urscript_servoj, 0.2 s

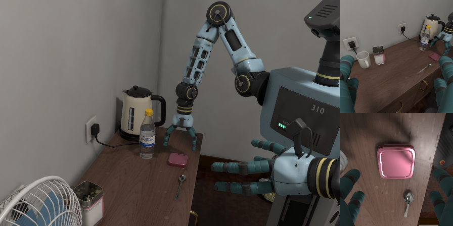R joints 2 140 -56 141 -58 15 41, 239 -398 88, 13 12 -98, -71 70 0, 100, tips 18 -58 132, 19 59 131, -19 59 131, -19 -58 132. L joints 49 45 -23 108 -70 72 -123, 481 90 378, 15 -92 -35, -99 -17 1, 112, tips 19 66 131, 19 -66 131, -19 -66 131, -19 66 131. Torso joints 696. Camera 864 367 679, -54 -73 -42, -82 56 8
servoj([0.0348, 2.4519, -0.9706, 2.4659, -1.0121, 0.2682, 0.7113]) # right
rq_move(26) # right
set_thumb([0.018, -0.058, 0.132]) # right
set_index([0.019, 0.059, 0.131]) # right
set_middle([-0.019, 0.059, 0.131]) # right
set_ring([-0.019, -0.058, 0.132]) # right
servoj([0.8564, 0.7878, -0.3997, 1.8840, -1.2173, 1.2535, -2.1436]) # left
rq_move(0) # left
set_thumb([0.019, 0.066, 0.131]) # left
set_index([0.019, -0.066, 0.131]) # left
set_middle([-0.019, -0.066, 0.131]) # left
set_ring([-0.019, 0.066, 0.131]) # left
set_torso([0.696])

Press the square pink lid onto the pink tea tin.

servoj([-0.2014, 2.3980, -0.8876, 2.4110, -1.0764, 0.1082, 0.7934]) # right
rq_move(46) # right
set_thumb([0.019, -0.055, 0.132]) # right
set_index([0.019, 0.054, 0.132]) # right
set_middle([-0.019, 0.054, 0.132]) # right
set_ring([-0.019, -0.054, 0.132]) # right
servoj([0.8569, 0.7863, -0.4013, 1.8812, -1.2184, 1.2537, -2.1448]) # left
